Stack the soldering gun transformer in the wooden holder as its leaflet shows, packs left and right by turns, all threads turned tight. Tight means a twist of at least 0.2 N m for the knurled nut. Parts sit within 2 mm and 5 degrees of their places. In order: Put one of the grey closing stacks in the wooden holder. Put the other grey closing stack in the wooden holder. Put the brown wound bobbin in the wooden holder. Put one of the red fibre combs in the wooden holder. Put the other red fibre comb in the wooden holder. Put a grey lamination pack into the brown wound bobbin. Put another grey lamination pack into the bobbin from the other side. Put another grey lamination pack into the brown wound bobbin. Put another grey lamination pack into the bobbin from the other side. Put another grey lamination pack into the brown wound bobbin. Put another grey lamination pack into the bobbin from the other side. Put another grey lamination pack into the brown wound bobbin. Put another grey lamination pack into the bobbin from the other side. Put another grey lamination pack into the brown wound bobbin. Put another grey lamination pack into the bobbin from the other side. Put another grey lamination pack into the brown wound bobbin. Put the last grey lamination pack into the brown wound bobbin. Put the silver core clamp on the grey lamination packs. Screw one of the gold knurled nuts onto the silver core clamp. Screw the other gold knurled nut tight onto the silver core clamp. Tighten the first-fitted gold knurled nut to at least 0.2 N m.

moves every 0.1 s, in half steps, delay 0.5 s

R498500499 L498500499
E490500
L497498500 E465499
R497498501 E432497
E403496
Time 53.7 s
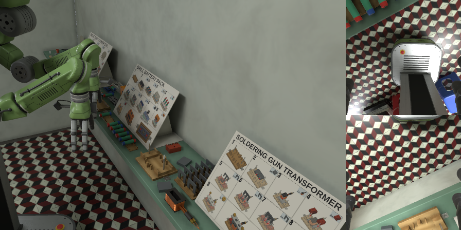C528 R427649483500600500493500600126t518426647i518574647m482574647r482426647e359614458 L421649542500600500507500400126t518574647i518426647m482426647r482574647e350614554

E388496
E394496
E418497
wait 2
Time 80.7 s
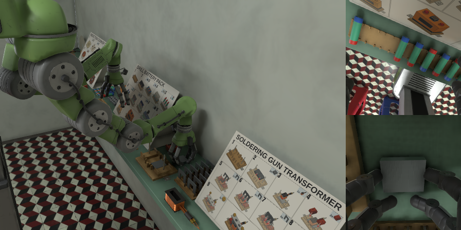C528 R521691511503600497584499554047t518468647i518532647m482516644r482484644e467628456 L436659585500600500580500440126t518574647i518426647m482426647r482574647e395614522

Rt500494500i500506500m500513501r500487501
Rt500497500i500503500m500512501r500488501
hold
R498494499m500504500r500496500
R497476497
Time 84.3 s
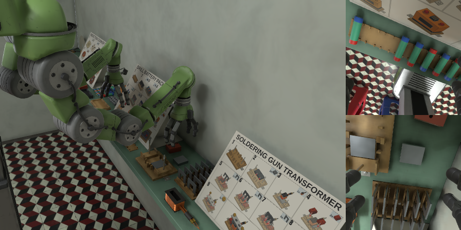C528 R517662510502600497567500574099t518442646i518557646m482557646r482443646e466622456 L436659585500600500580500440126t518574647i518426647m482426647r482574647e395614522

R502528504502450501500t500509495i500496493m500496493r500504493
R500530503502450501500t500509491i500497495m500497494r500502495
R502530504502452501500t500509488
R500530503502452501500t500504494
R502530504502450501500t500503495
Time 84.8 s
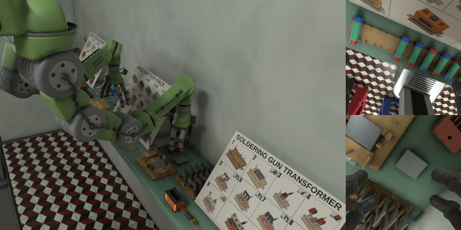C528 R518671512502600498527502596068t518452647i518537638m482537639r482464638e466623456 L436659585500600500580500440126t518574647i518426647m482426647r482574647e395614522

R502530504502450501500t500502496
R502532504502454501500t500503499i500497499m500497499r500503499
R500534503502460501500t500504501i500492497m500492497r500508497
R499530502501474498500t500501499i500501500m500501500r500499500
R498524499501490498500m500503501r500497501
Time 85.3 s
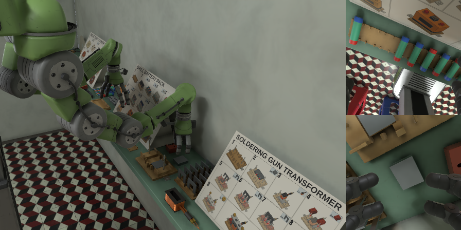C528 R518680513501600499480501598051t518465635i518532631m482532631r482468631e467624456 L436659585500600500580500440126t518574647i518426647m482426647r482574647e395614522

R500514497
hold
hold
hold
hold
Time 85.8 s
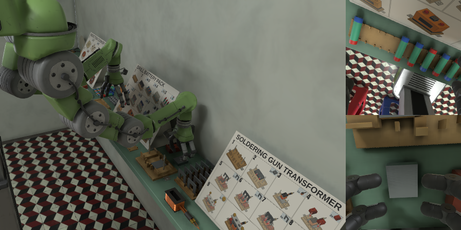C528 R519689515500600500448500585044t518469632i518529630m482529629r482471630e467624457 L436659585500600500580500440126t518574647i518426647m482426647r482574647e395614522

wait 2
R498508496e502514501
R498516496500498500500
R498518496
R501514498t500502499i500497500m500497500r500503500
R500510497t500508499i500492500m500492500r500508500
Rt500501499i500497499m500497499r500503499
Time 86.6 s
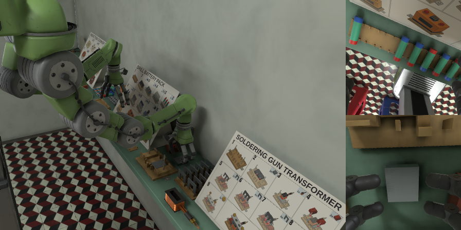C528 R519691515500600500448500585048t518468631i518532631m482532630r482468631e467626457 L436659585500600500580500440126t518574647i518426647m482426647r482574647e395615522

R497500497t500509497i500486495m500486495r500514495
Rt500499500i500496500m500500501r500501500
Rt500501500i500498500m500498500r500503500
Rt500503499i500495498m500495498r500506498
Ri500496498m500496498r500505498
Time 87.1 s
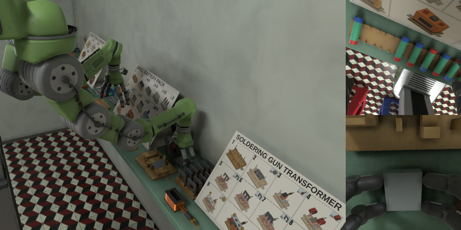C528 R519694515500600500447500585038t518473630i518527631m482527630r482473631e467627457 L436659585500600500580500440126t518574647i518426647m482426647r482574647e395615522

hold
Ri500495498m500495498r500506498
Rt500504499i500494498m500494498r500507498
Ri500493498m500493498r500508498
Rt500505498i500492497m500492497r500509497
R500500497
R500494497t500506498i500490496m500490496r500510496
R500484497
R500466497t500507497i500488495m500488495r500512495
R500446497
R498418499t500508497i500487495m500486495r500514495
R496398499t500509496i500486494m500486494r500515494
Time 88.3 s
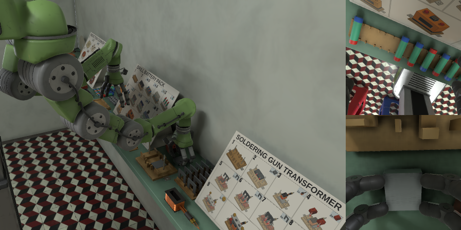C528 R519694515500600500447500585036t518473630i518526630m482526630r482474630e467627457 L436659585500600500580500440126t518574647i518426647m482426647r482574647e395615523

R483396496
R462408492t500510495i500484493m500484493r500516492
R429444488
R403478484t500511495i500483492m500482492r500518491
R393504481
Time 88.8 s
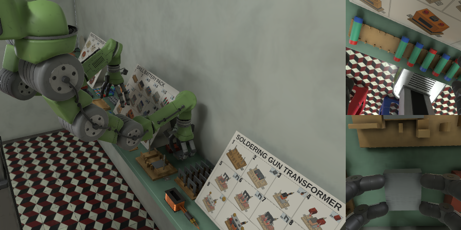C528 R519680514500600500447500585036t518473630i518526630m482526630r482474630e467624457 L436659585500600500580500440126t518574647i518426647m482426647r482574647e395615522

R400520482t500512494i500481491m500481491r500520490e443522463 Le502502501
R432556488e459528468
R467586493t500513494i500480490m500479490r500521489
R488590495
R498570499t500514493i500478489m500478489r500523488
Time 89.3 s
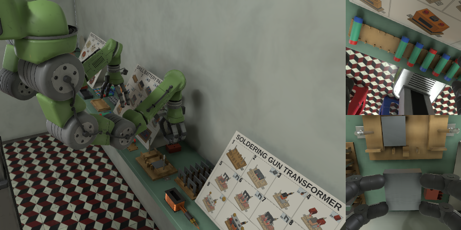C528 R502665512501600500447500585036t518473630i518526630m482526630r482474630e456627451 L436659585500600500580500440126t518574647i518426647m482426647r482574647e395615523

R500540497
Rt500516492i500477488m500477487r500524487
hold
Rt500517492i500475487m500475487r500526486
Rt500517491i500475486m500474486r500526485
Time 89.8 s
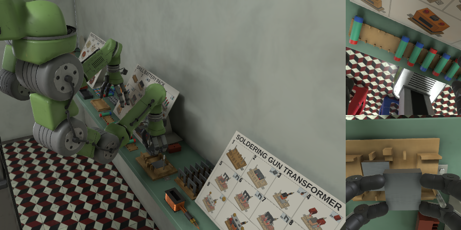C528 R490683510500600499447501585036t518473631i518526630m482526630r482474630e449635445 L437659585500600500580500440126t518574647i518426647m482426647r482574647e395616523

R498504499
R498508499t500518491i500473485m500473485r500528484
R500510497498500499500t500519490i500473484m500472484r500528483
R500508497
R500508497t500520489i500471483m500471483r500529482
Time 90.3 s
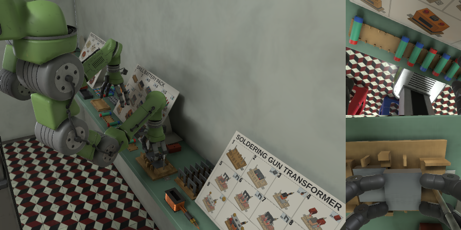C528 R490686510500600500447500585036t518473631i518526630m482526630r482474630e449635445 L436659585500600500580500440126t518574647i518426647m482426647r482574647e395616523

R500508497
Ri500471482m500470482r500530481
hold
hold
R497498497t501511495i500483492m500483492r500517492
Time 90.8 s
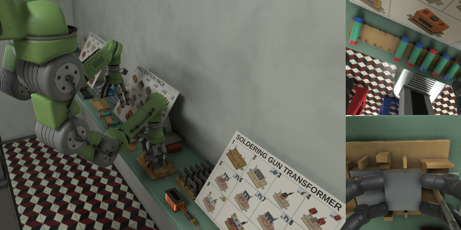C528 R490689510501600499447501585036t518473631i518526630m482526630r482474630e449636445 L436659585500600500580500440126t518574647i518426647m482426647r482574647e395616523

Rt500501500i500499500m500499500r500501500
Rt500499500i500501500m500501500r500499500
Rt500498500i500502500m500502500r500498500
R500498497t500497500i500504500m500504500r500496500
Rt501498500i500504500m500504500r500496500
hold
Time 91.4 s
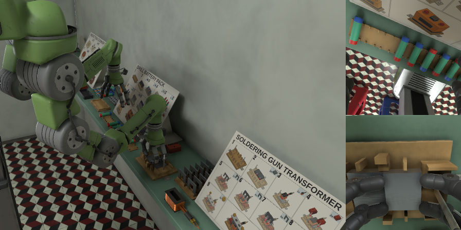C528 R490690510501600499447501585037t517473631i518526630m482526630r482474631e449636445 L436659585500600500580500440126t518574647i518426647m482426647r482574647e395616523

R500496497t501499500i500502500
R500474497
R500448497
R500424497
R494412495
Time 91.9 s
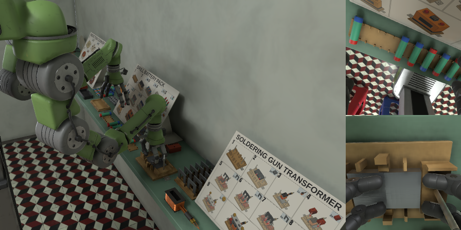C528 R490690510501600499447501585043t518470631i518530630m482530630r482470631e449636445 L436659585500600500580500440126t518574647i518426647m482426647r482574647e395616523

R474418484
R450440469
R435480459
R432516456
R453542469
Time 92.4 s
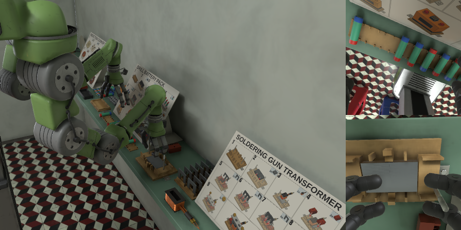C528 R489675509501600500447501585045t518470631i518530630m482530630r482470631e449632446 L436659585500600500580500440126t518574647i518426647m482426647r482574647e395616523

R480550486
R497534497
Re495482491
R498500499
hold
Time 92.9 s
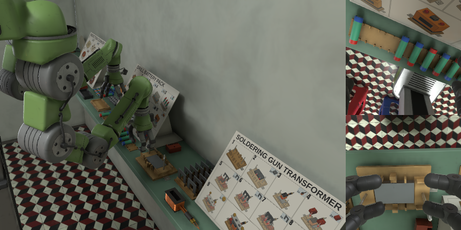C528 R475672500501600499447501585045t518470631i518530630m482530630r482470631e441634436 L436658585500600500580500440126t518574647i518426647m482426647r482574647e395616523

Re498488493
Rt500495505i500505506m500505506r500495506e498484493
Rt500485513i500519514m500519514r500481514
Rt500472516i500533516m500533516r500467516
Rt500465510i500536509m500536509r500464509
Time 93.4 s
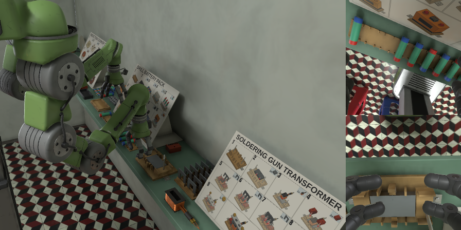C528 R475676500501600499447501585045t518470631i518530630m482530630r482470631e441635435 L436659585500600500580500440126t518574647i518426647m482426647r482574647e395616523

Rt500475503i500523502r500477502
Rt500485498i500511499r500489499
Rt500494499m500503500
Ri500501500r500499500
R501500496t500505500i500496500m500496500r500504500
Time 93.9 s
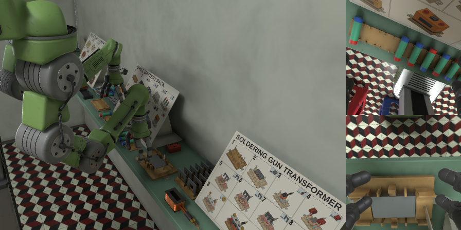C528 R475676500501600499447501585107t518441648i518563647m482563647r482437647e440634435 L436659585500600500580500440126t518574647i518426647m482426647r482574647e395616523

R507500488500492500500t500513500i500490500m500490500r500509500e499492492 Le502502501
R514500477500482500500i500488500m500488500r500512500
R524500465502470501500t500509500i500488500m500489500r500511500
R533502454502460501500t500506500i500488500m500489500r500511500
R537502450500456500500t500505500i500488500m500489500r500511500
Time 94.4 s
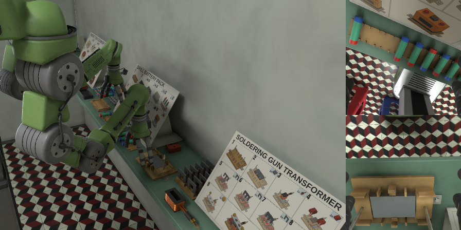C528 R475676500501600499447501585126t518427647i518573646m482573647r482427647e440634435 L436659585500600500580500440126t518574647i518426647m482426647r482574647e395616523

R536502447498454499500t500505500i500488500m500489500r500511500
R538502446500454500500t500506500i500488500m500489500r500512500
R539502447500452500500t500507500i500488500m500489500r500512500
R538502448500452500500t500508500i500488500m500488500r500512500
R538504446498452499500t500509500i500495500m500495500r500505500
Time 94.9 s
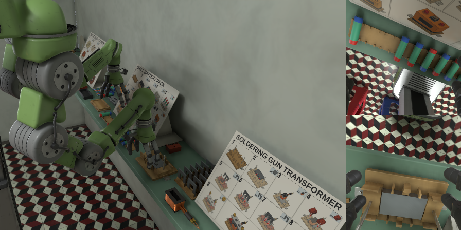C528 R482677491500600500424500565095t518443647i518554647m482555647r482445647e440632429 L436659585500600500580500440126t518574647i518426647m482426647r482574647e395616523

R538504446498454499500t500509500i500496500m500495500r500505500
R539502447500454500500t500509500i500498500m500496500r500504500
R538502448500452500500t500500499m500498500r500502500
R536502447500452497500t500508498i500485497m500485497r500515497
R536502447500452497500t500503500i500499500m500499500r500501500
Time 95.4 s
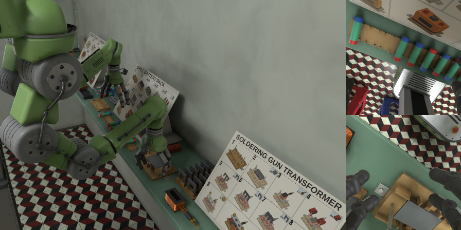C528 R493678477500600500404500526067t518454647i518537647m482539647r482461647e439630424 L436659585500600500580500440126t518574647i518426647m482426647r482574647e395616523

R536502447500454500500t500507500i500493499m500492499r500508499
R538502448500454500500t500501501i500507501m500506501r500494501
R535502451498456499500
R528502463498466499500
R519500474500476500500
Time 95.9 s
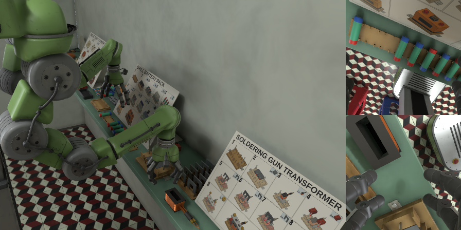C528 R504679463500600500402500482048t518464646i518528645m482529646r482471646e439628422 L436659585500600500580500440126t518574647i518426647m482426647r482574647e395616523

R507498485
hold
R498500499
hold
hold
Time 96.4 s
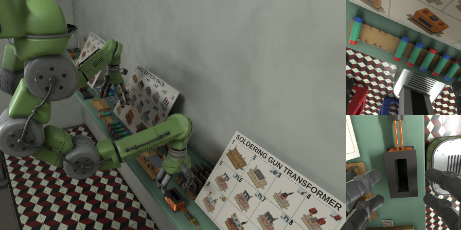C528 R512679452499600500414499450053t518465647i518535646m482535647r482466647e442626421 L437659585500600500580500440126t518574647i518426647m482426647r482574647e395616523

hold
R498516499500498497500
R501532498
R501540498
R498536499t500503500i500498500m500497500r500503500
R498522499t500509500i500492500m500492500r500508500
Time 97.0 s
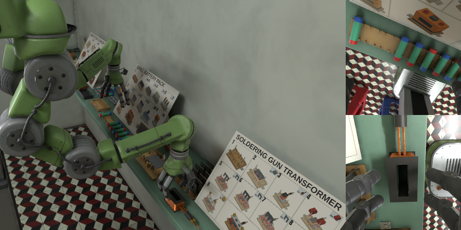C528 R512679451499600500414500449054t518465647i518535646m482535647r482465647e442626421 L436659585500600500580500440126t518574647i518426647m482426647r482574647e395616523

R498506499t500512500i500488500m500488500r500512500
Rt500506500i500489500m500490500r500510500
Rt500502500i500499500m500499500r500501500
Rt500515495i500481494m500481494r500519494
Rt500528488i500464484m500463483r500537483
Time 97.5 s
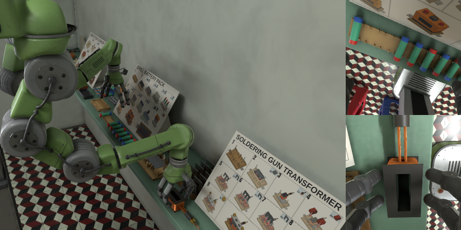C528 R513688451500600500415500448048t518469647i518533646m482532647r482468647e442630421 L437659585500600500580500440126t518574647i518426647m482426647r482574647e395616523

Rt500536482i500452474m500452473r500548473
Rr500546474
hold
Rr500545475
Ri500452474
hold
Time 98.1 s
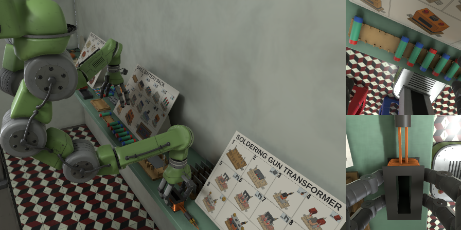C528 R513688451500600500415500448037t518474646i518528646m482527646r482474646e441630421 L436659585500600500580500440126t518574647i518426647m482426647r482574647e395616523

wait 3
R498484499
R498468499
R498446499
R497424503500498500500
R495408512500492500500
R490406521499482502500
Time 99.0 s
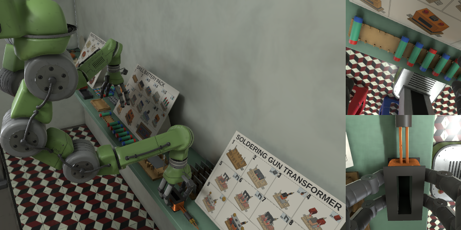C528 R513687451500600500415500448037t518475646i518528646m482528646r482475646e441629421 L437659585500600500580500440126t518574647i518426647m482426647r482574647e395616523

R484416541499464502500
R476430560500448500500
R471450575500436500500e514478524
R468470585499426502500
R467488590499422502500
